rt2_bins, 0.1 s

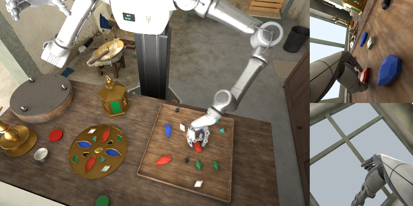R 594 -75 590, 73 67 -13, 67 -69 28, 104, tips 9 -10 133, 25 112 135, 7 113 135, -11 113 131. L 565 416 24, 57 18 -80, -35 93 -4, 21, tips 14 -25 134, 17 -77 135, 7 -47 80, -10 -44 71. Base. Camera 995 356 806, -60 -19 -77, -28 96 -2

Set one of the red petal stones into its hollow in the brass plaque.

0 128 128 128 128 128 128 0 128 128 128 128 128 128 128 128 128 128 128 128 128 128 127 128 128 128 219 128 127 128 128 130 128 128 128 128 128 128 128 128 128 128
